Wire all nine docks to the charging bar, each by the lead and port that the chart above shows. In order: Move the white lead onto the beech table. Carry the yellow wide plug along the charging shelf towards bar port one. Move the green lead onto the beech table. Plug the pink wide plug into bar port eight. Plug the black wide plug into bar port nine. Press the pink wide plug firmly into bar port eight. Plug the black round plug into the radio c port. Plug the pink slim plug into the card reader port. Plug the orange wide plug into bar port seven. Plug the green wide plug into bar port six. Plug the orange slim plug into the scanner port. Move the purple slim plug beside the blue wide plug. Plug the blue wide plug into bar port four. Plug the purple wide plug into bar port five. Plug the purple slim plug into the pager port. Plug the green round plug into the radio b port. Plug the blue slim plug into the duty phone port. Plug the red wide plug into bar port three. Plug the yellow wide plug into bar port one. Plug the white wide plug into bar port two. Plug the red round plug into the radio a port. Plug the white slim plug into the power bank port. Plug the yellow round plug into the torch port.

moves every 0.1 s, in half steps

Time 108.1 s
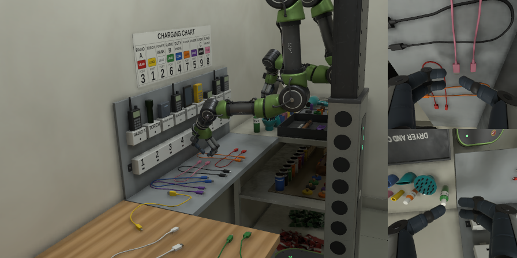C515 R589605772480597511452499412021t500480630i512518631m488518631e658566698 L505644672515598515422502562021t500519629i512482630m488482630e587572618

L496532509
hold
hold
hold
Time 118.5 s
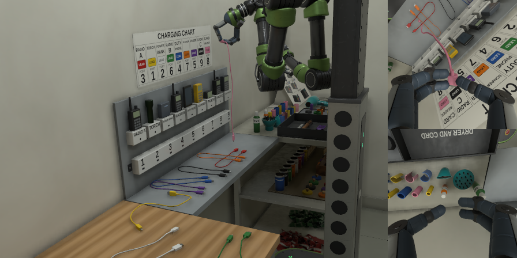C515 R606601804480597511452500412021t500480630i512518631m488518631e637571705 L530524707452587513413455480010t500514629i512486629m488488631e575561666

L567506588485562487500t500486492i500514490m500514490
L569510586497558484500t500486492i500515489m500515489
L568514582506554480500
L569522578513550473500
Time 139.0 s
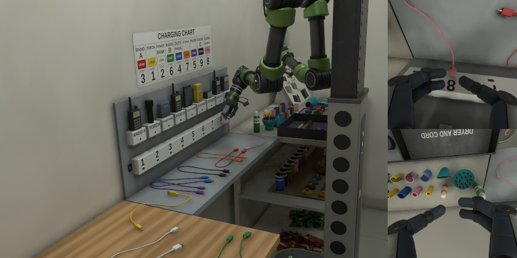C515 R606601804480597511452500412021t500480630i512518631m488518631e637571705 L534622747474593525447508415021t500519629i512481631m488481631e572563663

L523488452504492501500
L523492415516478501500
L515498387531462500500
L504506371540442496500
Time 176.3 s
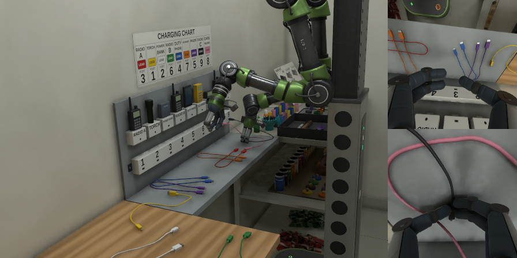C515 R556655746479598507464499407004t500489627i512510629m488510631e643572717 L510604632480597511452500412021t500520630i512482631m488481630e608567610

hold
Rt500516489
hold
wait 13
R513482493
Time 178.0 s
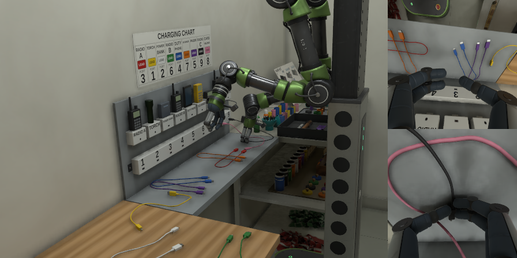C515 R556655746479598507464499407003t500489627i512510629m488510631e643572717 L510604632480597511452500412021t500520630i512482631m488481630e608567610

R525458485
R535422474498500502500t500515491i500489494m500485491
R538396468496500503500t500511493i500491495m500488493
R526372468493498504500t500513492i500490495m500486492
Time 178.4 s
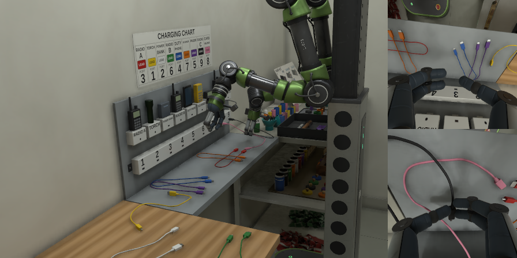C515 R562642742478597506464498407004t500489627i512510629m488510631e651571717 L510604632480597511452500412021t500520630i512482631m488481630e608567610

R509356474489498504500t500515491i500489494m500485491
R480350482485496505500t500516489i500487493m500484490
R455352491481496506500
R427364503479496506500
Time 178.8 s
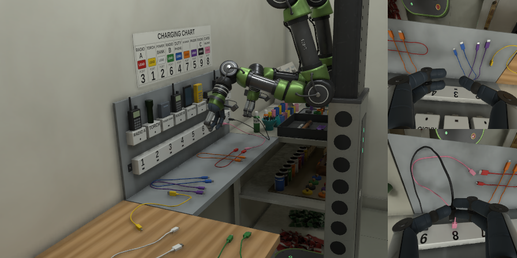C515 R558617739475597497466488407003t500489627i512510630m488510631e653570717 L511604632480597511452500412021t500520630i512482631m488481630e608567610

R409380513479496506500
R401414523482496504500
R406448528488498502500t500513492i500490494m500486492
R424482528t500511493i500492495m500488493
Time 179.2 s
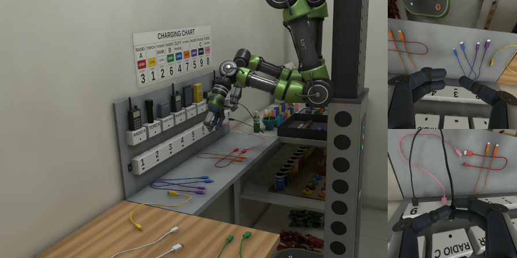C515 R543604742473595487468479408003t500489627i512510630m488510631e634573718 L510604632480597511452500412021t500520630i512482631m488481630e608567610

R445502522
R472508514
hold
hold
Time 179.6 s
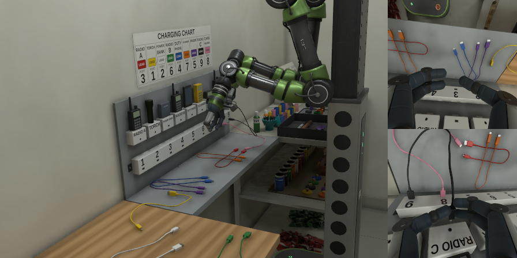C515 R536604745473595487468478408004t500489627i512510630m488510632e627572719 L510604632480597511452500412021t500520630i512482631m488481630e608567610

hold
hold
hold
hold
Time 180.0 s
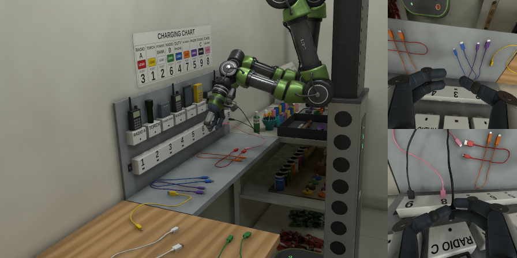C515 R536604745472595487468478408004t500489627i512510630m488510632e627572719 L510604632480597511452500412021t500520630i512482631m488481630e608567610

hold
hold
hold
hold
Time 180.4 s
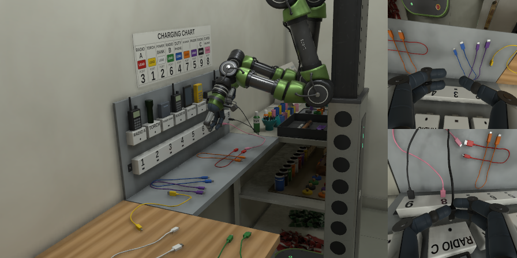C515 R536604745472595487468478408004t500489627i512510630m488510632e627572719 L510604632480597511452500412021t500520630i512482631m488481630e608567610

hold
hold
R495494505502498502500
R489488508505498503500
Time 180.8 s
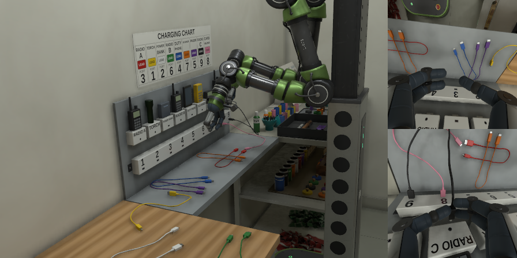C515 R536604745472595487469478407004t500489627i512510630m488510632e627572719 L510604632480597511452500412021t500520630i512482631m488481630e608567610

R488486511507498503500
R490488510507500503500
R491494506
R493498504
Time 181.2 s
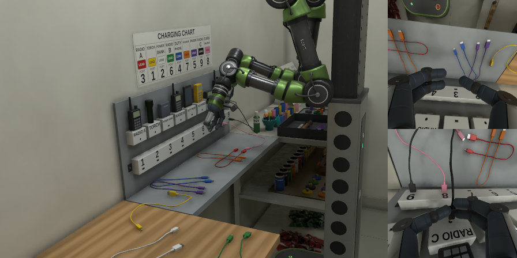C515 R534602747471595490469481407004t500489627i512510630m488510632e625572720 L510604632480597511452500412021t500520630i512482631m488481630e608567610

R495502503
R497502505
R496502503
R496500499
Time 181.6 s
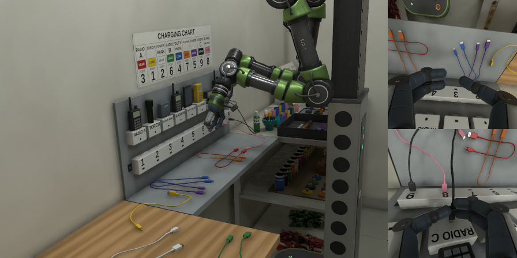C515 R533603748471595490469481407004t500489627i512510630m488511631e624572720 L510604632480597511452500412021t500520630i512482631m488481630e608567610

R494500501t500513492i500490494m500486492
R495500503t500515490i500488493m500485491
R493498506t500516489i500487492m500483490
R491498506
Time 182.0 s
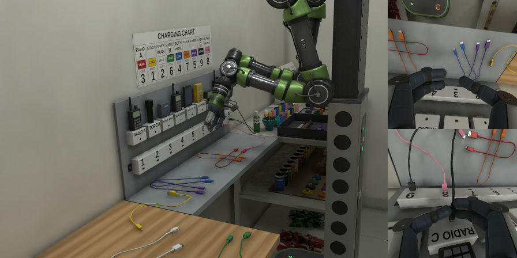C515 R532603748471595490469481407003t500490627i512510630m488510631e624572720 L511604632480597511452500412021t500520630i512482631m488481630e608567610

R487498507
R481498508
R478498511
R476498513
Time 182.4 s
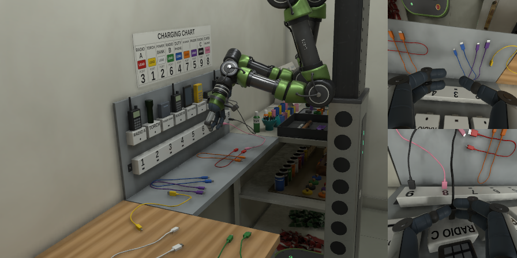C515 R531602749471595490469481407003t500489627i512510629m488510631e622572721 L511604632480597511452500412021t500520630i512482631m488481630e608567610

hold
R483500508
R483500508
hold
hold
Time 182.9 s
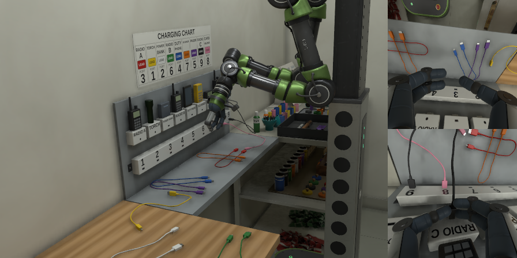C515 R531602749471595490469481407003t500490627i512510629m488511631e621572721 L511604632480597511452500412021t500520630i512482631m488481630e608567610

hold
R493502504
R500502498
R504502497
R503502495
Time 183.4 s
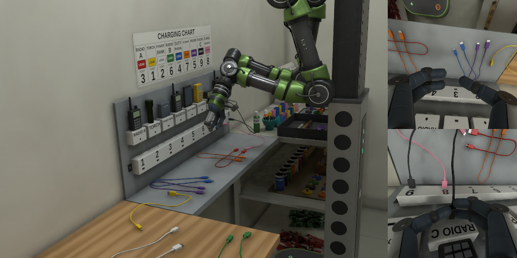C515 R531602749470595491469481407003t500490627i512510629m488510631e622572721 L511604632480597511452500412021t500520630i512482631m488481630e608567610

hold
hold
R504500497
hold
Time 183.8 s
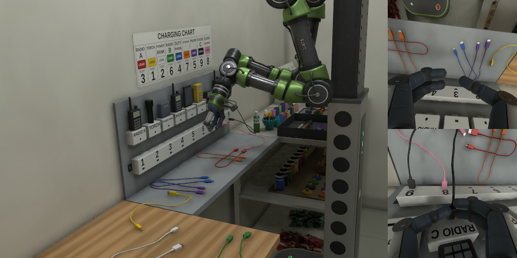C515 R531602749471595490469481407003t500489627i512510629m488510631e622572720 L510604632480597511452500412021t500520630i512482631m488481630e608567610

hold
R500500498m500484490
R498500500t500510493i500492496m500489493
Rt500500499i500501499m500500497
Rt500492502i500508501m500507499
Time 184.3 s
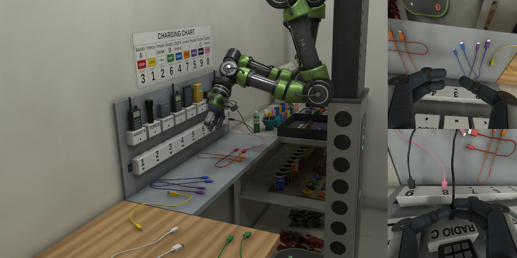C515 R531602749471595490469481407006t500488627i512511629m488512631e622572720 L511604632480597511452500412021t500520630i512482631m488481630e608567610

R500500500502500502500t500491502i500509501m500508499
R502498500503500504500t500491503i500508502m500508500
R508492498504500507500t500496501i500504501m500504500
R514486497506500509500i500501500m500501500
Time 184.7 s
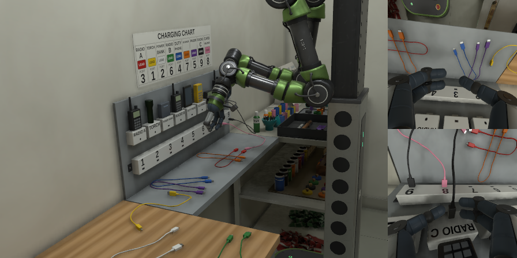C515 R531602749468595492470482406023t500479629i512519631m488519630e623572720 L510604632480597511452500412021t500520630i512482631m488481630e608567610

R520478496507500513500t500501500
R523470493510500516500
R527468492510500520500
R529470492510500520500
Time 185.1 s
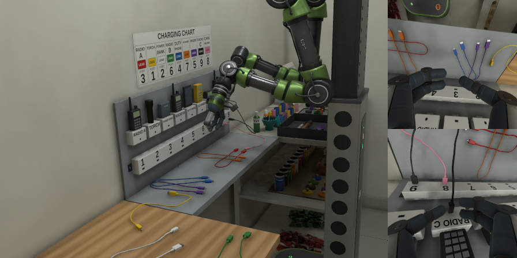C515 R534597748459591497471484405021t500480629i512519630m488519630e630573719 L510604632480597511452500412021t500520630i512482631m488481630e608567610

R523480493
R513490495504500507500
hold
hold
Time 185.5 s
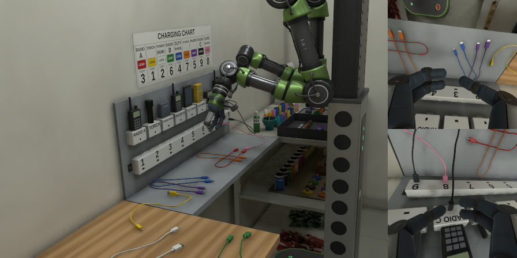C515 R536595747455589499472485405021t500480629i512519630m488519630e636572718 L510604632480597511452500412021t500520630i512482631m488481630e608567610

hold
R522496487500498500500
R545494470502494498500
R573502446503482493500
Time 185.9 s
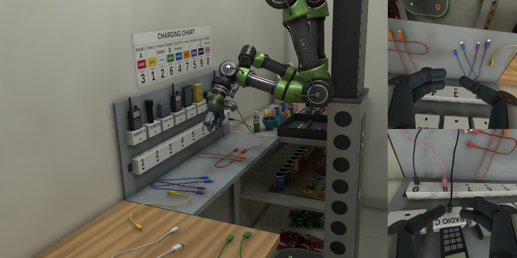C515 R540595745456590499474486405021t500480629i512519630m488519630e639572717 L510604632480597511452500412021t500520630i512482631m488481630e608567610

R589518428503466487500
R601542414506446480500
R603562407509430476500
R597580404513422475500
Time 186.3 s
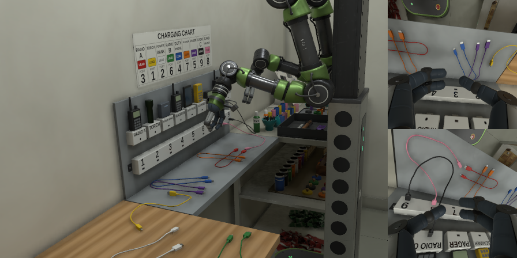C515 R557602730468594491504492400021t500480629i512519630m488519630e657569718 L511604632480597511452500412021t500520630i512482631m488481630e608567610

R587596406515420476500
R570614414514426479500
R552630426513436483500
R516642452510456488500
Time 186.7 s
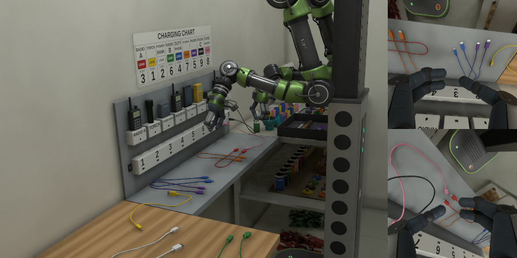C515 R569622715485598490544498410021t500480629i512519630m488519630e668565727 L511604632480597511452500412021t500520630i512482631m488481630e608567610

R485646477505474495500
R455628501
R444602516
R448570523
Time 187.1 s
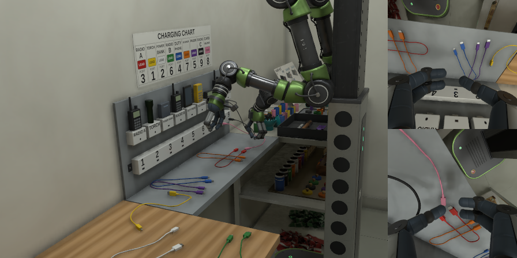C515 R562643715487599490551498414021t500480629i512519630m488519630e661568726 L510604632480597511452500412021t500520630i512482631m488481630e608567610

R458546523
R477524515
R489510506
hold
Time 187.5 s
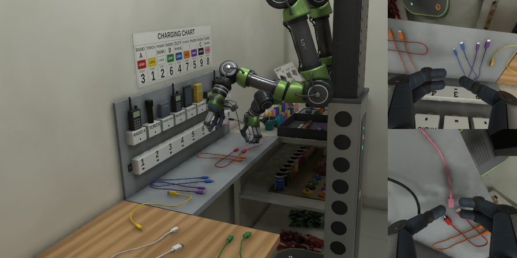C515 R558648718487599490551498414021t500480629i512519630m488519630e656569722 L510604632480597511452500412021t500520630i512482631m488481630e608567610

hold
hold
R498506498500498500500
R496512499500496500500
R493516497500494500500
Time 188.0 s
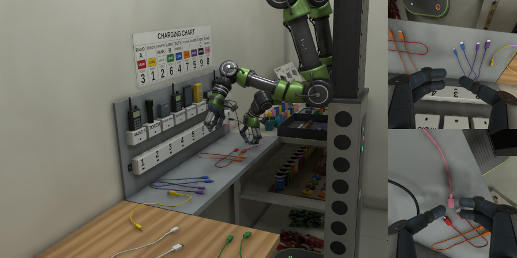C515 R557649718487599490552498414021t500480629i512519630m488519630e655570722 L510604632480597511452500412021t500520630i512482631m488481630e608567610

R493518497
R496522499500496500500
R498528500
R502528500
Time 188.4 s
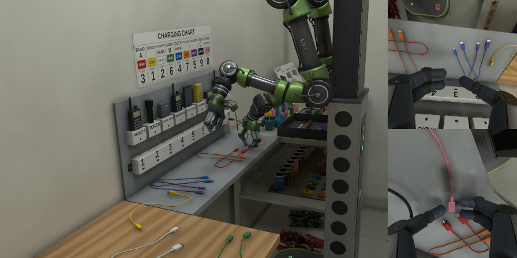C515 R556653717487599489554498416021t500480629i512519630m488519630e654570722 L510604632480597511452500412021t500520630i512482631m488481630e608567610

R500524500
R502516500
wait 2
Rt500499501i500500501
R502506500500500500500
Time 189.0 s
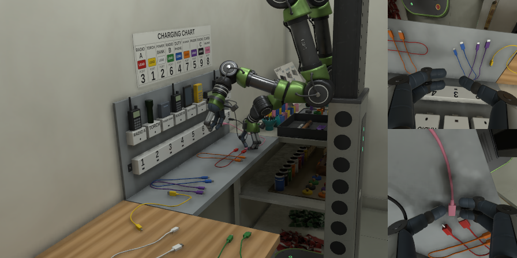C515 R556655718487599490553499416020t500481629i512519630m488519630e653570722 L511604632480597511452500412021t500520630i512482631m488481630e608567610

hold
Rt500498502
Rt500503501i500496501m500496500
R502504500t500504501
Ri500495501m500495501
Rt500504500i500495500m500495500
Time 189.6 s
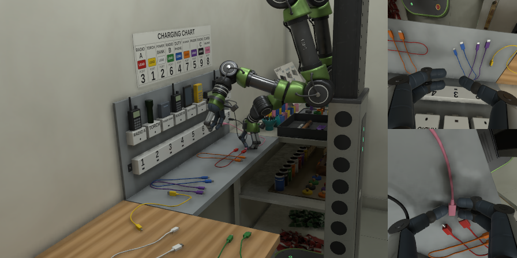C515 R556655718487599490553499416014t500484629i512515630m488515631e653570722 L511604632480597511452500412021t500520630i512482631m488481630e608567610

Rt500504500i500495500m500495500
Rt500504501i500495501m500495500
Rt500499501i500500501m500499500
Rt500503498i500497499m500497498
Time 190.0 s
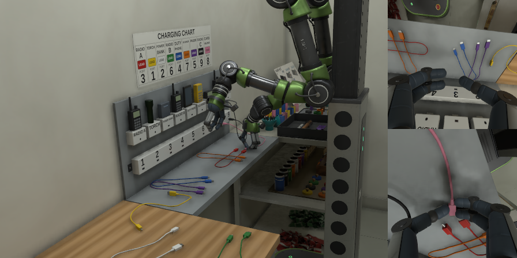C515 R556655717487599490553499416008t500487629i512512631m488512631e653570722 L511604632480597511452500412021t500520630i512482631m488481630e608567610

Rt500507496i500495497m500494497
Rt500509495i500493497m500493496
hold
hold
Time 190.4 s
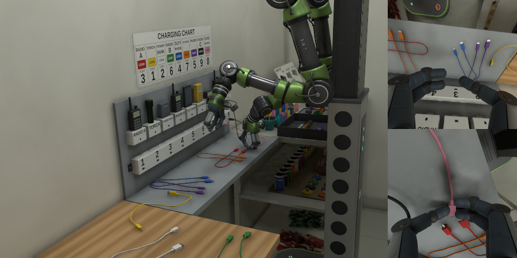C515 R556655717487599490554498416006t500488628i512512630m488511630e653570722 L510604632480597511452500412021t500520630i512482631m488481630e608567610

hold
hold
hold
hold
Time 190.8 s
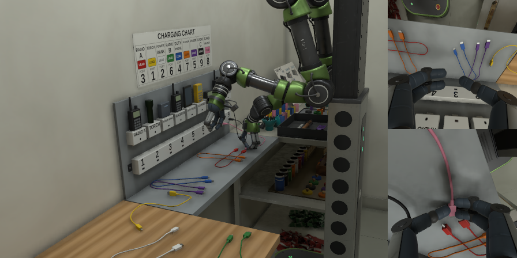C515 R556655717487599490554498416006t500488628i512512630m488511630e653570722 L511604632480597511452500412021t500520630i512482631m488481630e608567610

hold
hold
hold
R506486501500504500500
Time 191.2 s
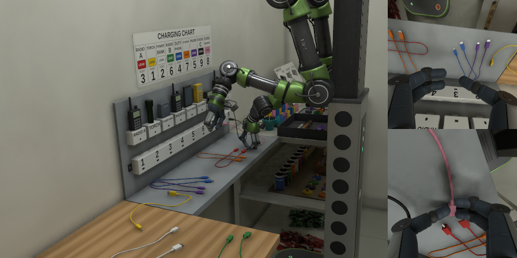C515 R556655717487599490554498416006t500488628i512512630m488511630e653570722 L511604632480597511452500412021t500520630i512482631m488481630e608567610

R510466500500510500500
R519436502500522500500
R527412504500536500500t500503499i500495497m500495497
R538388515500556498500
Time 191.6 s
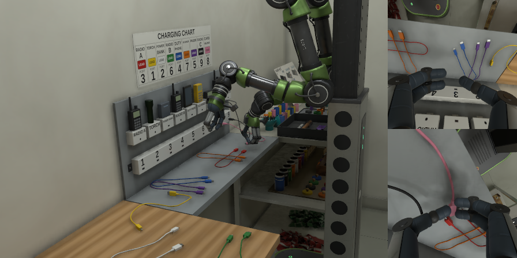C515 R558646718486599491544498410005t500489627i512512631m488511631e656569723 L510604632480597511452500412021t500520630i512482631m488481630e608567610

R542370526497574496500t500504499
R543362542495582497500t500505498i500494497m500494497
R541362559491582498500t500506497i500493496
R531372581489576498500m500493496
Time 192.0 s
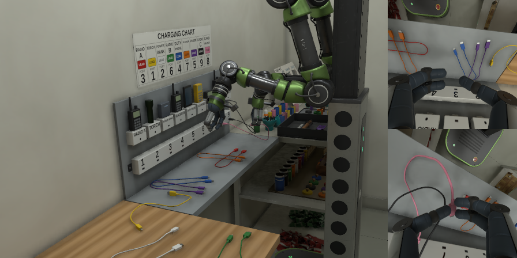C515 R565624724483598495501495400005t500490627i512512631m488511631e660568723 L511604632480597511452500412021t500520630i512482631m488481630e608567610

R521384600485568499500
R504404616484560501500
R486422628484552503500
R456450634487538505500
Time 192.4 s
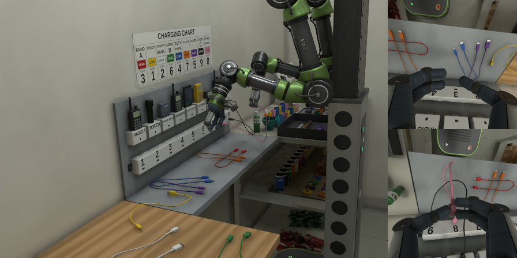C515 R567606742480598493465486407005t500490627i512512631m488511631e654570714 L511604632480597511452500412021t500520630i512482631m488481630e608567610

R433472628487522507500
R418492609491508506500
R418500585495500505500
R430504557
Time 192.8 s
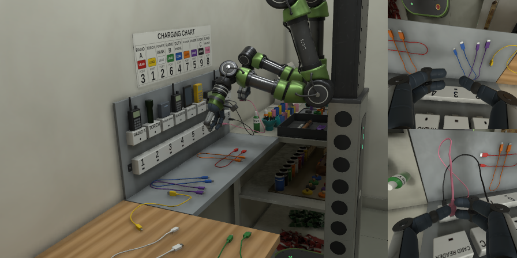C515 R556603760476596488457478412005t500490627i512512631m488511631e635573717 L510604632480597511452500412021t500520630i512482631m488481630e608567610

R449502537500498502500
R471500518
Rt500503499i500495497m500495497
R498498500500500502500
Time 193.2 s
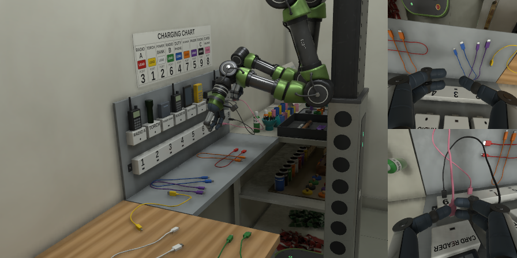C515 R547604766475596487458478412005t500490627i512512631m488511631e627572721 L510604632480597511452500412021t500520630i512482631m488481630e608567610

R500498500
hold
hold
hold
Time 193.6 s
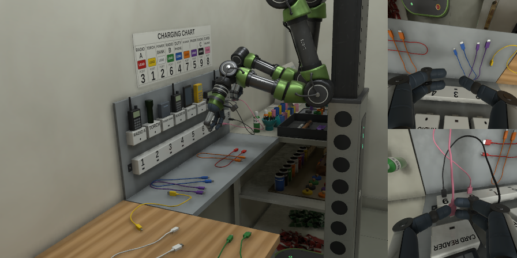C515 R547604766475596487459477412005t500489628i512512631m488511631e627572721 L510604632480597511452500412021t500520630i512482631m488481630e608567610

hold
R497492507493496508500
R490484512485494515500
R487480517482492520500
R487482515483492518500
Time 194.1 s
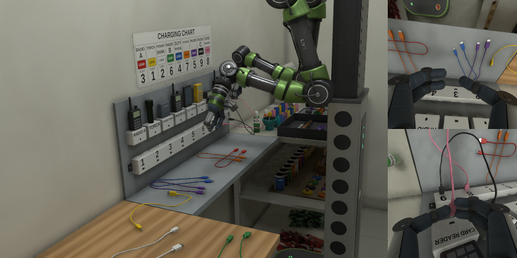C515 R545602768469593480463469413005t500489628i512512631m488511631e626572722 L510604632480597511452500412021t500520630i512482631m488481630e608567610

R490490510486494513500
R491496506491498508500
R494502501
R496504501498500502500
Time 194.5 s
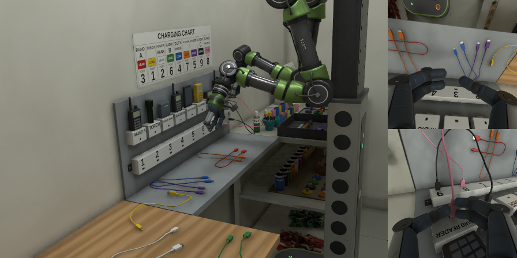C515 R543601769464590474467462414005t500489628i512512631m488511631e625572723 L510604632480597511452500412021t500520630i512482631m488481630e608567610

R498502500
R496500499
R496498501t500504498
R496498503t500505498i500494497m500494497
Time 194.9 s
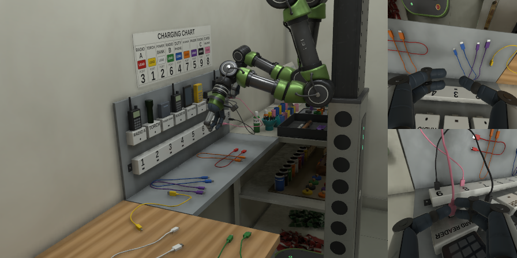C515 R543601769464589473467461414005t500489628i512512631m488511631e625572723 L511604632480597511452500412021t500520630i512482631m488481630e608567610

Rt500506497i500493496m500493496
R496498503
hold
hold
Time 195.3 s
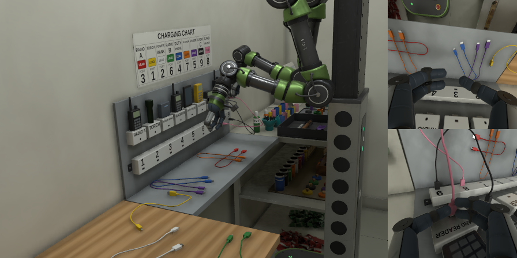C515 R543601769464589473467461414005t500490628i512512631m488511631e625572723 L511604632480597511452500412021t500520630i512482631m488481630e608567610

R496498503
R496498503502500500500t500510494i500489494m500489494
R495498503504500499500t500515489i500485491m500485490
R493498504
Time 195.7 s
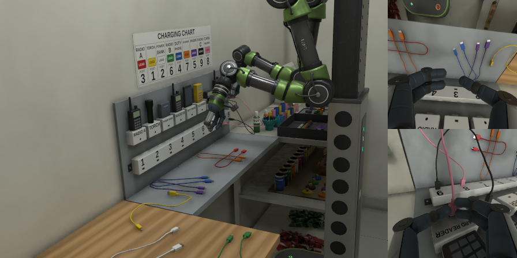C515 R543601769464590474467462414005t500490627i512512631m488511631e625572724 L511604632480597511452500412021t500520630i512482631m488481630e608567610

R489498504t500516489m500484490
R487498507
R485498507m500484489
R483498508
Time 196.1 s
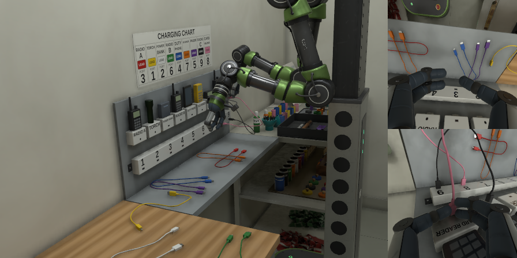C515 R542601770465590475467462413004t500490627i512512631m488511632e624572724 L511604632480597511452500412021t500520630i512482631m488481630e608567610

R483498508
R481498508
hold
hold
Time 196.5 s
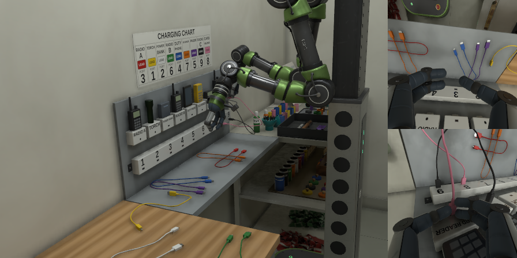C515 R541601770465590475467462413004t500490627i512512631m488511632e623572724 L511604632480597511452500412021t500520630i512482631m488481630e608567610

R489498504
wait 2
R494498501
R498498498
R502498498
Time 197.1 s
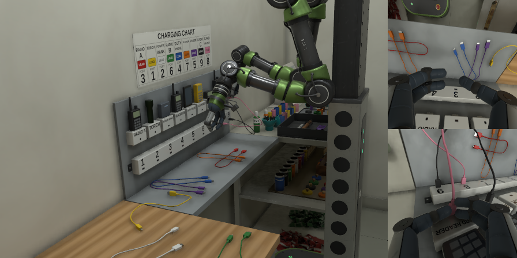C515 R541601770464590475467463413004t500490627i512512631m488511632e623572724 L511604632480597511452500412021t500520630i512482631m488481630e608567610

R501498496
R501498496
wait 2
R500498498t500508495i500492495m500492495
R498498498t500500499i500499500m500499500
